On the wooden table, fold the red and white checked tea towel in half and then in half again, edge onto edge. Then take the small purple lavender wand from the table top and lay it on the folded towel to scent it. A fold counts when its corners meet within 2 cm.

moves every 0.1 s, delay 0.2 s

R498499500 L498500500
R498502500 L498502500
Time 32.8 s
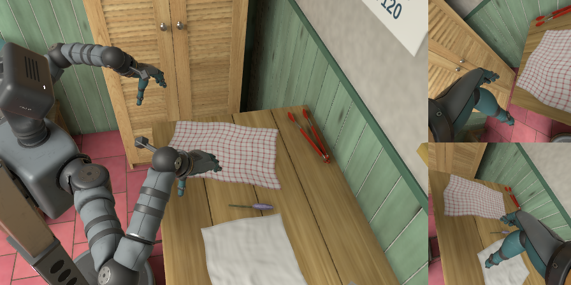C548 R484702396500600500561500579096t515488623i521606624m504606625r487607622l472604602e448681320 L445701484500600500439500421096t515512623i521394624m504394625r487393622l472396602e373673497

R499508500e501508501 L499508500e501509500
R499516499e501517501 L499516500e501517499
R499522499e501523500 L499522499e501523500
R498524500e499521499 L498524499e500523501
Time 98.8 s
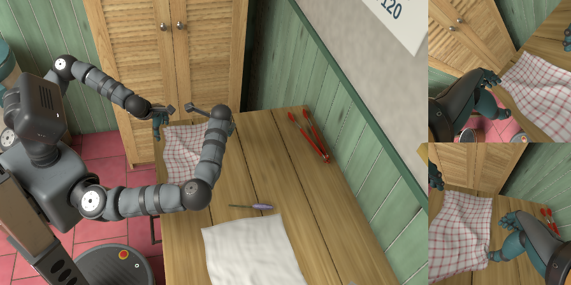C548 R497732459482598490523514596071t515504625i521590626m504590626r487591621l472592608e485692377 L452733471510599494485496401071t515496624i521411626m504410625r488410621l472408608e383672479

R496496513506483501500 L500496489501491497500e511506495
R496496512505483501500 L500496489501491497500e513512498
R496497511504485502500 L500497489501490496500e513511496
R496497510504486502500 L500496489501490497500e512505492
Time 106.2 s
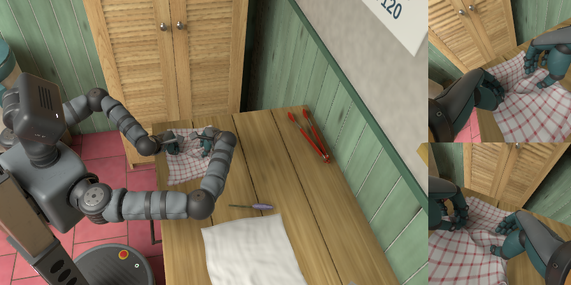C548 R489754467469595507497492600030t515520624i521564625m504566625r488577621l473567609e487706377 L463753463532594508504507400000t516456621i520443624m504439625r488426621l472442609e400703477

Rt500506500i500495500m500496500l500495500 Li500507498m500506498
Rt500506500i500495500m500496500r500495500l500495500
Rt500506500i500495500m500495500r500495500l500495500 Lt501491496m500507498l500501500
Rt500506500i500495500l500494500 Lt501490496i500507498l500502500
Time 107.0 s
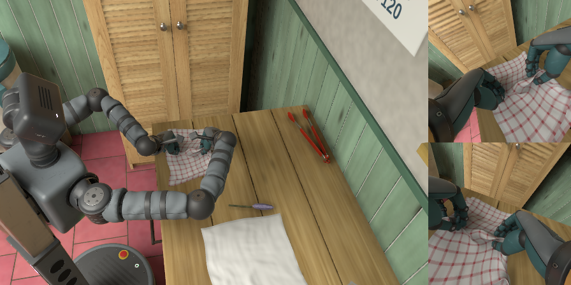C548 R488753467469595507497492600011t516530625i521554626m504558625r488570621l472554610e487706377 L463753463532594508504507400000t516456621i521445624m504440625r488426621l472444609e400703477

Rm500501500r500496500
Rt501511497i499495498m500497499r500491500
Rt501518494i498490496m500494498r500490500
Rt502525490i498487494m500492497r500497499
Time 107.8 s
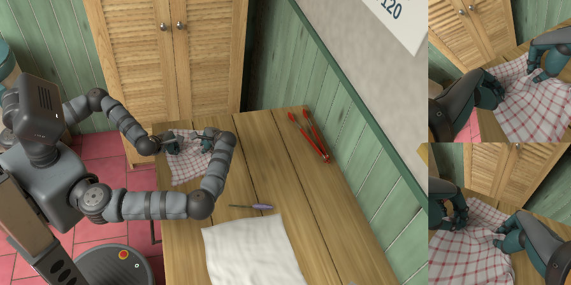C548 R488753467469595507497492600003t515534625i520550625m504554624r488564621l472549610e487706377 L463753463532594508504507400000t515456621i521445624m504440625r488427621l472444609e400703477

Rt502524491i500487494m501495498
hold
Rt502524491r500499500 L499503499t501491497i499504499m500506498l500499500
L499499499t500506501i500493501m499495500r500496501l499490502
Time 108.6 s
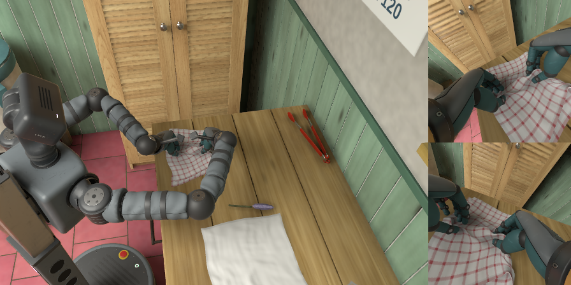C548 R488754467469595506497492600001t517534625i523550625m504552624r488563621l472549610e487706377 L463751462531595507504506400036t515477624i521427626m504426625r488418622l471425612e400702477

L499493499501499499500
Ri496487495 L499495499m500496500l501496499
L499496499
L499497500500499500500
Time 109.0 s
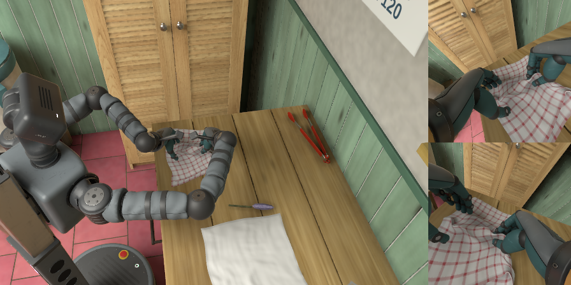C548 R488754467469595506497492600001t516535625i523550626m504552624r488563621l472549610e487706377 L463748462532594508505507400062t515492624i521415626m504415625r488414622l472412610e400701477

Rt502524491i499486494 L500499500500498500500l500499500
L500500499
Rm500496499 L499500498501499499500l500499499
Ri493488495 L499501499501499499500l499498499
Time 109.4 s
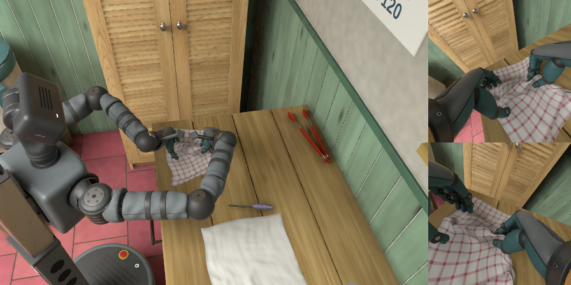C548 R489753467469595506497492600001t517534625i526548625m504552624r488563621l472549610e487706377 L464748462532594509507507400063t515492624i521415626m504415625r488414622l473411609e401700476

Ri493489495 L499502499l499498499
Ri495487494 L499503499501499500500l499498499
Rt503525491 L499505499
L499507500500499500500
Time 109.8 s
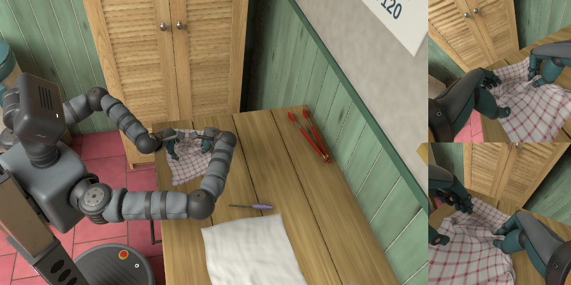C548 R488753467469595506497492600001t515534625i522548625m504552624r488563621l472549610e487706377 L464748462532594511508509401063t515492624i521415626m504415625r488414622l473414610e401701475

Ri494489495 L499508500l500498499
L499508500l499496499
L499508500l499496499
L498508500
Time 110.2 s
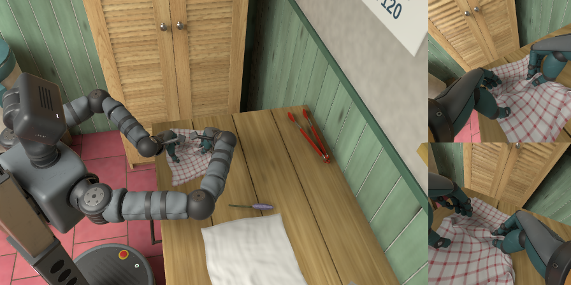C548 R489754467469595506497492600001t516533625i525547625m504551624r488564621l472549610e487706377 L464752462532594511509509401063t515492624i521415626m504415625r488414622l473415610e402703475

L498506500l500498499
L499505500t499500500
hold
Lr499500500
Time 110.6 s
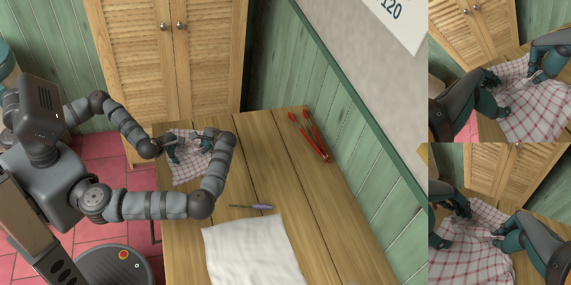C548 R488754467469595507497492600001t516533625i525547625m504552624r488564621l472549610e487706377 L464753461533594511509508401062t516492624i521415626m504415625r488414622l473413610e402704475

Ll499498499
L499504500501500500500
L499504499502500500500t498500501
L499504499503499500500l499496499
L499505500
Lt498501500l500497499
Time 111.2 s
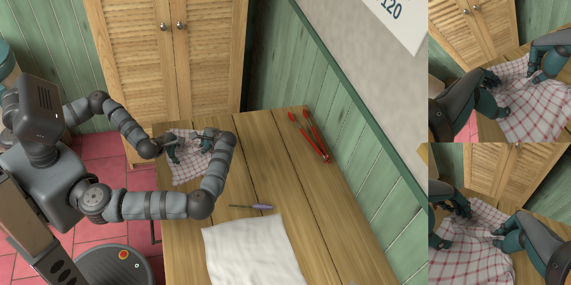C548 R488754467469595507497492600001t516533625i525547625m504552624r488564621l472549610e487706377 L464753461533594512509509401062t516491624i521415626m504415625r487414622l473415610e402704475

Ll500498499
hold
L499506500501500501500t499497500i500503500m500505500r500505500l500503500
R498503499 L499505500500500501500t500496500l500506500
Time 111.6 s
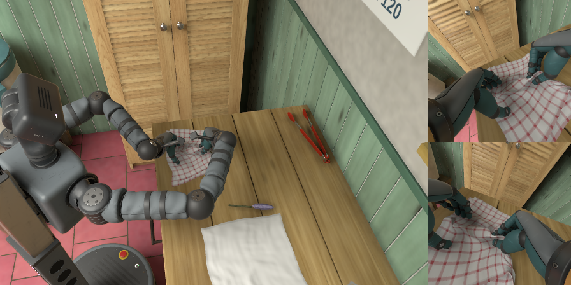C548 R488754467469595507497492600001t516533625i525547625m504552624r488564621l472549610e487706377 L464753461533593512510510401062t515492625i521415626m504415625r487414622l472411609e402704475

R498502499 Lm500505500r500505500l500506500
R498501499 Lt500496500i500504500m500505500r500505500l500505500
R498500499 Lt500495500i500504500m500505500l500505500
Lt499495500i500505500m500505500r500505500l500505500
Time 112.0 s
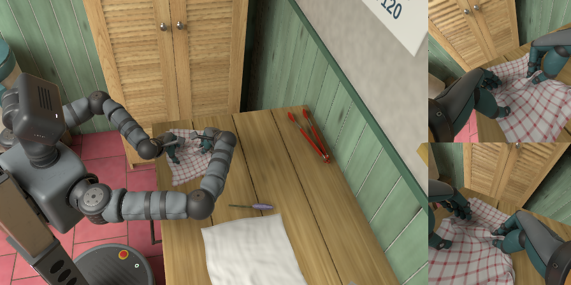C548 R488753467469595506497493600001t516533625i525547625m504552624r488564621l472549610e487706377 L464753461533594511509509401057t516491624i521418626m504420625r487418622l472417609e402704475

R498499499 Lt499495500i500506500m500505500r500505500l500505500
R498498499 Lt499495500i500506500m500505500r500505500l500505500
R499497500 Lt499495500i500507500m500505500r500505500l500505500
R499496500 Lt499494500i500507500m500505500r500505500l500505500
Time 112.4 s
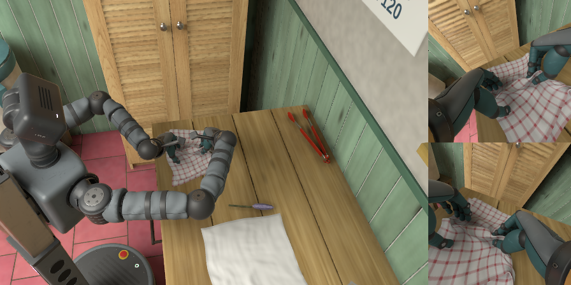C548 R488753467469595506497493600001t516533625i525547625m504552625r488563621l472549610e487705377 L464753461533594512510509401049t516489624i521424626m504426625r487421622l472424609e402704475

Rr500499500 L498505499501500500500i500507500m500505500r500505500l500505500
R498497500 Lt498494500i500507500m500505500r500505500l500505500
R499497500r500499500 L498505499501500501500t498494500i500507500m500506500r500505500l500505500
R499497500r500499500 L498505500501500501500t498494500i500507500m500506500r500505500l500505500
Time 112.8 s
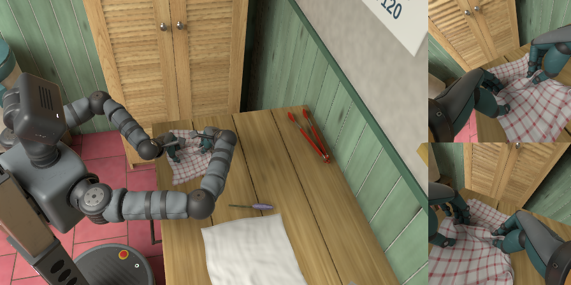C548 R488752467469595505497493600001t516533625i525547624m504553625r488562621l472549610e487705377 L464753461533593513510510401038t517485625i521433626m504433626r488424622l472430609e402704475

R498497500 Lt498494500i500507500m500506500r500505500l500505500
R498497500r500499500 L498505500501500500500t498494500i500508500m500506500r500505500l500505500
Lt498493499i500508499m500506499r500505500l500505500
R499498499r500499500 L499505499501500501500t497493500i500508499m500506500r500505500l500505500
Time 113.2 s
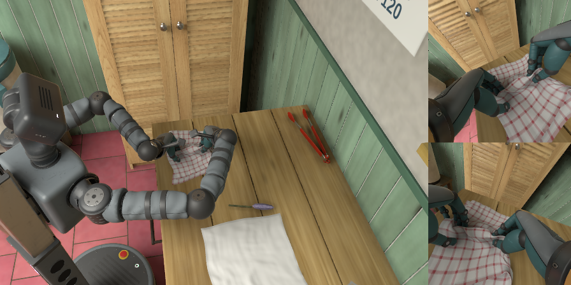C548 R488751467469595505497493600001t515534625i525547624m504553625r488561621l472549610e487705377 L464753462533593514510511401026t518481625i521442626m504439626r488428622l472436609e402704474

R499497499 Lt497493500i500507499m500506500r499505500l500505500e502507498
R499497500r500499500 Lt498494500i500506499m500506500l500505500
R499497500 L498505499500500500500t498493500m500506500r500505500l501505500e500509501
Rr500499500 L498505499501500500500t499493499m500501499r500505500l501505500
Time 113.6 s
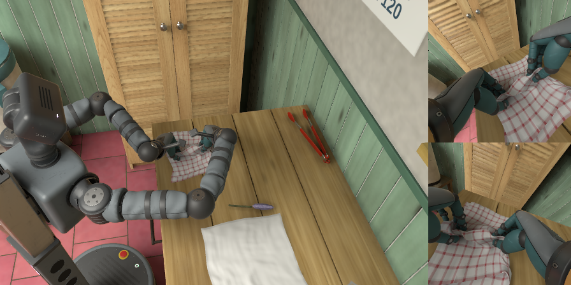C548 R488750467469595505497493600001t515534625i525547624m504553625r488560621l472549610e487704377 L464753462532593515510513401011t516474625i521451625m504446626r488433621l472443609e403705474

R498498499 Lt499492499r500505500l500505500
R498499499r500499500 Lt499496499m500502499r500505500l500504500
Lt500490497i499504498m500504499r500501500l500503500
Rr500499500 Lt501482494i499508496m500506498r500502499
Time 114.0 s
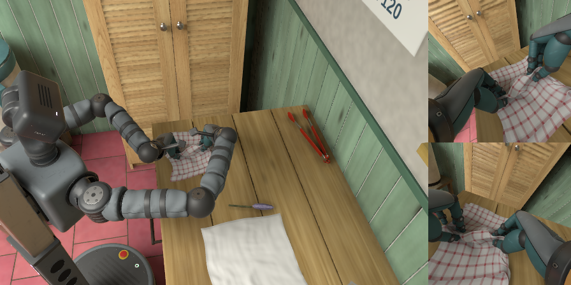C548 R488749467469595505497493600001t515534625i525547624m504553625r488559621l472549610e487703377 L464753462533593517510514402005t516470625i521453625m504447625r488436622l472449609e403706474

L498505498t502476492i498511495m500506497r500503499
Lr500502500
Rr500499500 Lt501476492m501505498r500501500
Li496509496r500501500
Lm501506498
Rr500499500
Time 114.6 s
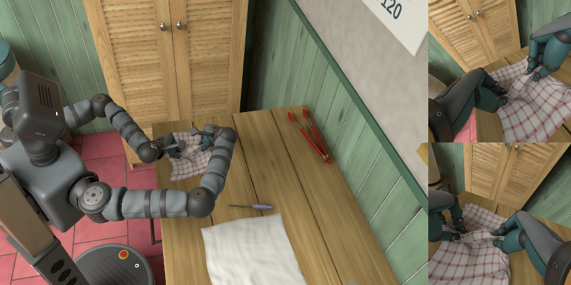C548 R488749467469595505497493600001t515534625i525547624m504553625r488557621l472549610e487703377 L464753462532593517510515402001t517468625i524454624m504451625r488437621l472451609e403706474

Lt501477492i497511495
Lt502476492m500506497
R499498499r500499500 L498503498
R499493497499500499500 L498496496497501500500
R499486493 L499488493496502500500
R499479490499499498500r500499500 L499476491495502498500i500513494r500501500e499485500
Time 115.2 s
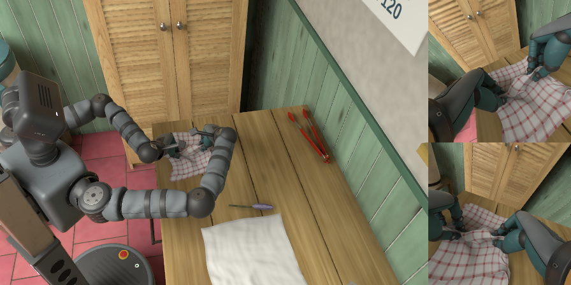C548 R489749466469595505497494600001t515534625i525547624m504553625r488556621l472549610e487703377 L464753461533593516510514401000t515467625i519452625m504451625r488438621l472451609e403706474

R498475487498499498500 L498469488494502498500r500501500e497474500
R498473487497499498500 L498466488493502498500e496468498
R499473486497499498500r500499500 L499466487493503498500r500501500e494466497
R500473483496499497500 L500467485492504497500e493468496
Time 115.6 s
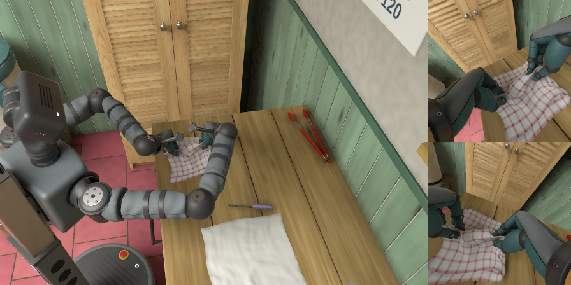C548 R489739462471596502496496600001t515534625i525547624m504553625r488555621l472549610e486699373 L464742456535594507507505400000t515467625i520452625m504451625r488439621l472451609e401696474

R499475480496499497500 L500470482490504497500r500501500e492470495
R499479477495499497500r500499499 L499476479488504497500e491474496
R500483475495499496500 L499482477488505497500r500501500e491480498
R500486477495499496500 L500486479489505496500e493485498
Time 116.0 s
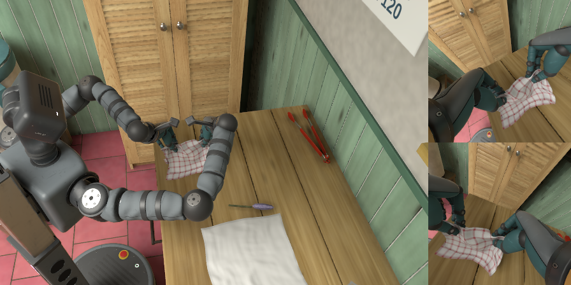C548 R489728453475597497494502600001t515533625i525547624m504553625r488555621l472549610e485695369 L465729449538592492501491400000t515467625i521452625m504451625r488440621l472451609e398682472

R499489480496499497500 L500489482490505497500r500501500e494489499
R499491484496499498500 L499492485491504498500e494490499
R499493487497499498500 L499494488493503498500r500501500e495491499
R499497493 L498497494e498495499
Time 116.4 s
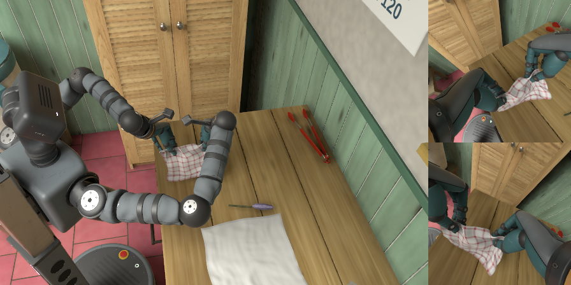C548 R490723443480598490493509599001t515533625i525547624m504553625r488554620l472549610e484694365 L466723439541587474493475403000t515467625i521452625m504451625r488441621l472451609e394676472

R499499498 Lr500501500
hold
Lt502476491r500501500
hold
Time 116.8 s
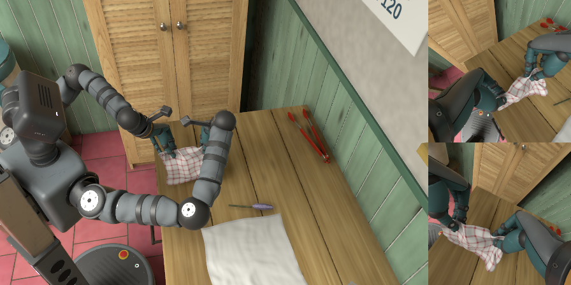C548 R490721441482598488493511599001t515533625i525547624m504553625r488554620l472549610e484694364 L466722437542586470491471405000t515467625i521452625m504452625r488442621l472451609e393674471

Lr500501500
hold
Lr500501500
hold
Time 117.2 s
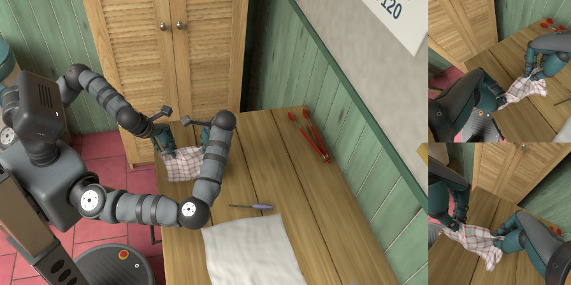C548 R490721441482598488493511599001t515533625i525547624m504553625r488554620l472549610e484694364 L466722437542586470491471405000t515467625i521452625m504452625r488443621l472451609e393674471

Lr500501500
hold
Lr500501500
hold
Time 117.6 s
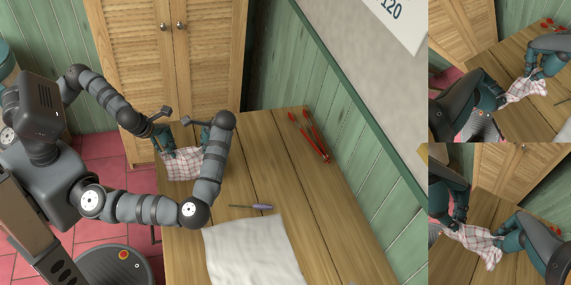C548 R490721441482598488493511599001t515533625i525547624m504553625r488554620l472549610e484694364 L466722437542586470491471405000t515467625i521452625m504452625r488444621l472451609e393674471

Lr500501500
hold
hold
Lr500501500
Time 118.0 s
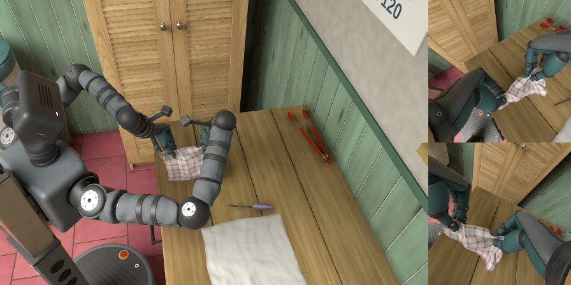C548 R490721441482598488493511599001t515533625i525547624m504553625r488554620l472549610e484694364 L466722437542586470491471405000t515467625i521452625m504452625r488445621l472451609e393674471

hold
hold
Lr500501500
hold
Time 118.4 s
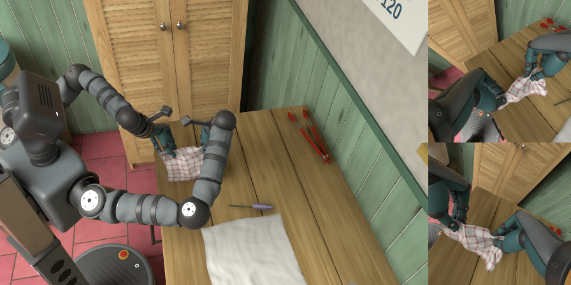C548 R490721441482598488493511599001t515533625i525547624m504553625r488554620l472549610e484694364 L466722437542586470491471405000t515467625i521452625m504452625r488446621l472451609e393674471

hold
Lr500501500
R498502501 L498501501
R498507504498500500500 L498507504499501499500
R497513509497500499500 L498513509498501499500r500501500
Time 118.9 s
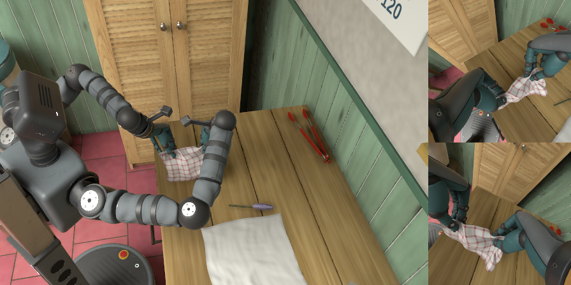C548 R490722441482598488493511599001t515533625i525547624m504553625r488554620l472549610e484694364 L466722437542586470491471405000t515467625i521452625m504452625r488447621l472451609e393674472

R496517515496499499500 L497517515497501500500
R496519519495499499500 L496519519496502499500
R496519523493499499500 L494519523495503499500r500501500
R494518525493498499500 L494519526494503499500
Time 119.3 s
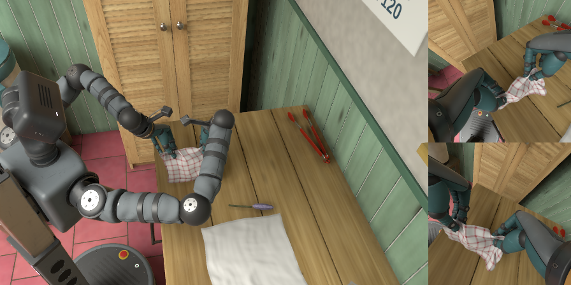C548 R489728446482597483492516598001t515533625i525547624m504553625r488554620l472549610e485694371 L465728441542584466489468406000t515467625i521452625m504452625r488448621l472451609e391679479

R494518526493498499500 L495519526494503499500
R495519526493499498500 L495519526494503499500r500501500
R495519525493499498500 L495519525495502499500
R495518523493499499500e494500537 L495518523495502499500
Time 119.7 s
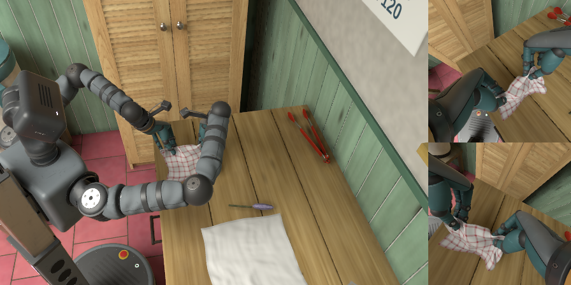C548 R488736457484594471490527596001t515533625i525547624m504553625r488554620l472549610e485693386 L463737453541580457484459410000t515467625i521452625m504452625r488449621l472451609e383688490

R496517520494499499500 L495517520496502499500r500501500
R496516517496499498500 L496516517497502499500
R496515514496499499500 L497515514497502499500e491511507
R497512512497499499500 L497512512497501499500r500501499
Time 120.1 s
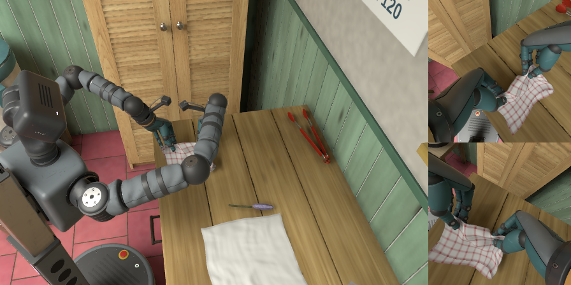C548 R486744467486591461489537592001t515533625i525547624m504553625r488554620l472549610e483694400 L462745462541576450481453414000t515467625i521452625m504452625r488450621l472451609e377695496

R497510509498499499500 L497509510498501500500
R498507507498500499500 L497507507499501500500
L498504503
hold
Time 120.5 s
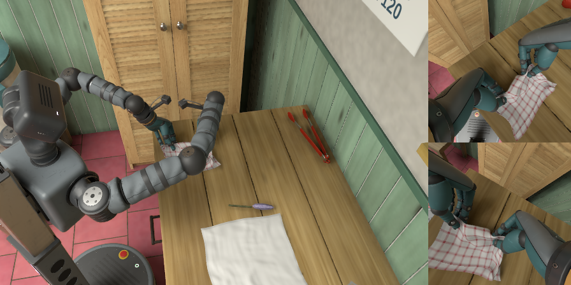C548 R486750472488589457488542590001t515533625i525547624m504553625r488554620l472549610e481696407 L461750467540574446479450416000t515467625i521452625m504452625r488451620l472451609e374699498

hold
hold
Re498497504
Re496491504
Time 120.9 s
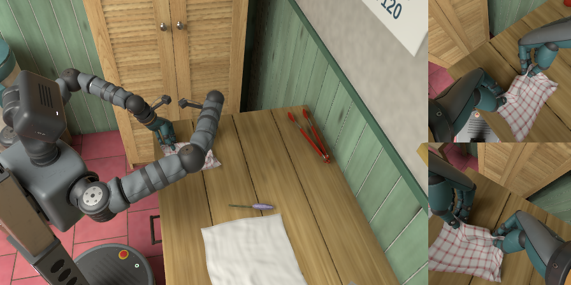C548 R486750472488589456489542590001t515533625i525547624m504553625r488554620l472549610e480696408 L461751468540574446478450416000t515467625i521452625m504452625r488451620l472451609e374699498

Re495489506
Re494488506
Re493487507
Re492488508
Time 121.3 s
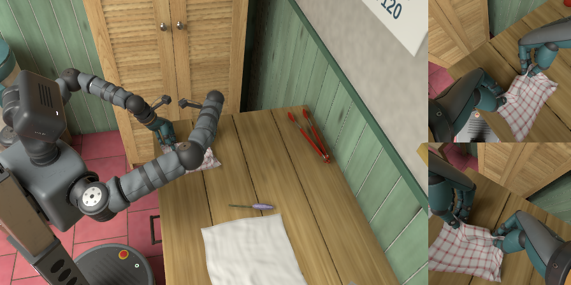C548 R486750472488589456488543590001t515533625i525547624m504553625r488554620l472549610e479690408 L461751468540574446478450416000t515467625i521452625m504452625r488451620l472451609e374699498

Re492489508
Re492490509
Re491490509
Re491492510
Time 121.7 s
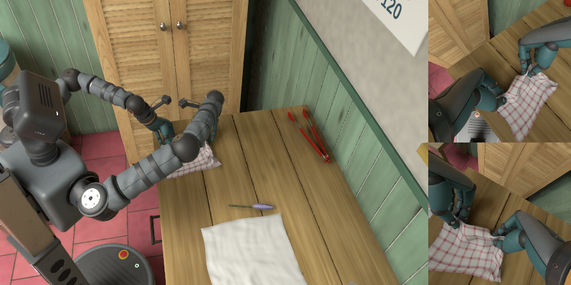C548 R486750472488589456489542590001t515533625i525547624m504553625r488554620l472549610e475684410 L461751468540574446478450416000t515467625i521452625m504452625r488451620l472451609e374699498

hold
hold
hold
Lr500499501
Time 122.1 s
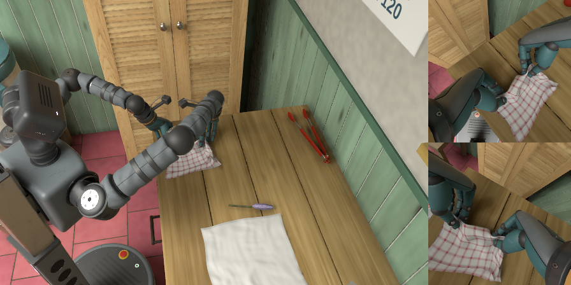C548 R486750472488589456489542590001t515533625i525547624m504553625r488554620l472549610e473681412 L461751468540574446478450416000t515467625i521452625m504452625r488451620l472451609e374699498

Rt501518494i496496498m500501499r500505501l499506501 Lt501484494i500503498m500499499r499494502l499494501
Rt500500498i497511501m500512500r500510501l498516501 L498499500t500500498i501487502m500489500r499482502l498482502
Rt500486499i499526501m500520500r500520501l500528500 Lt500514500i500477502m500477502r500478501l499475500
R498499499t501482500i499527500l501519500 Lt499519501i500475500m500474501r501485500l501482499
Ri498519499m500513500l501510499 Lm500483500r500491500l501490499
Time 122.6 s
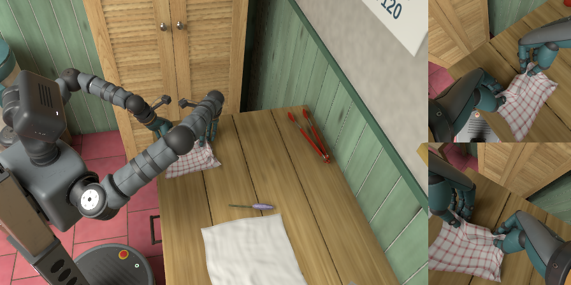C548 R486750472488589456489542590013t515532624i522557626m504564625r488565622l470565611e473681412 L461750468540574446478450416013t515468623i521440626m504440625r487437622l470435611e374699498

Rm500506500r500504500l501505499 L499501500t500506500i500493499r500492500l500493500
Rt500498500i499502500 Lr500490500l500492499
Lr500488500l501492499
Lr499488500l501491499
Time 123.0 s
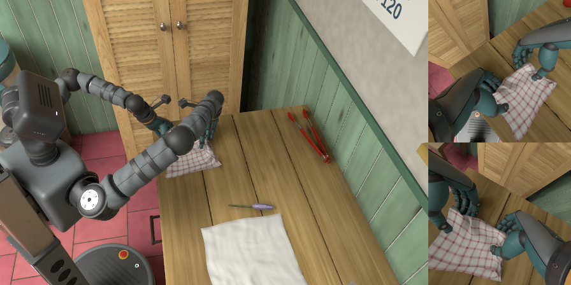C548 R486750472488589456489542590044t515517624i520576625m504576625r488576622l472577610e473681412 L461750468540574446478450416044t515483624i521424626m504423625r488429621l473426610e374698498

Lr499489501l500492499
R499499500 L499502501r499490501l499493499
R500498500 L498502501r498490501
R506497502e503511504 L490502500r498491501
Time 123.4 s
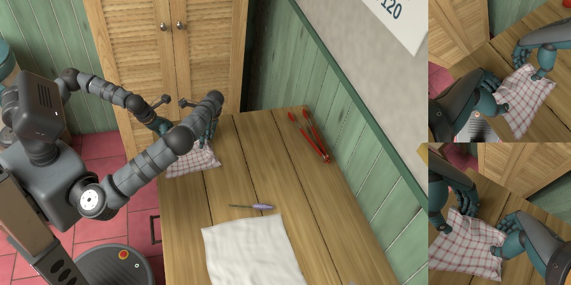C548 R486750472488589456489542590044t515517624i521576625m504576625r488576622l472578609e473681412 L461749467540574446478450416044t515483624i521424626m504423625r488424620l474419609e374698498

R515497505500500498500e503518508 L480501500r498492502l498497500
R523495507501500497500e501522515 L470498499500499500500l498500500
R526492509502500497500e496525522 L464494497502499500500r498495502
R520486505504500498500e497517512 L472485496507496501500r498498501l500504501
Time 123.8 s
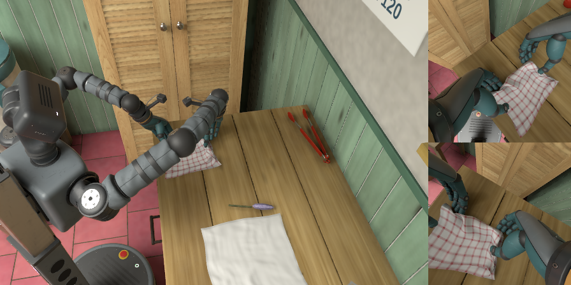C548 R493749475490590457489542590044t515517624i521576625m504576625r488576622l472578609e474687415 L455748467541574447479451416044t515483624i521424626m504423625r488419622l473416608e368697500

R509480501507501500500e503504496 L486474497512494501500r500503500l500504501
R504478497510502500500e509494484 L497473493515496501500r501507499l500504501
R501480496510502500500e509493478 L503480490515501502500l500502500
R500485494510502501500e512498476 L506490487513507503500r501504499
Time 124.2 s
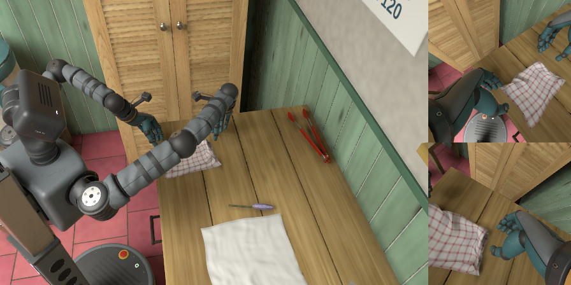C548 R499741477490594466491533594044t515517624i521576625m504576625r488576622l472578609e476689413 L447740467543582462485465408044t515483624i521424626m504423625r486419622l472420609e367687498

R501492492509503501500 L508498486512511503500
R502499489509504501500 L508502485511513502500
R502502487509505501500 L507502484511514502500
R502503486509505501500 L507502483511514501500
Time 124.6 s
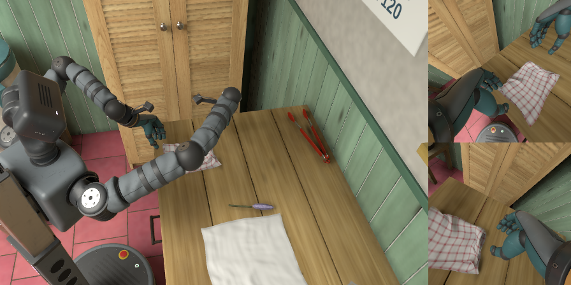C548 R500738474488597481495519598044t515517624i521576625m504576625r488576622l472578609e481688400 L451738461534590473472482406044t515483624i521424626m504423625r487423621l472421609e375682492

R502503486508505501500 L507503484511513500500
R502503486508505501500 L506503485511513499500
R502504486508505501500 L506502485511514498500
R502504486508505501500 L506502484510514498500
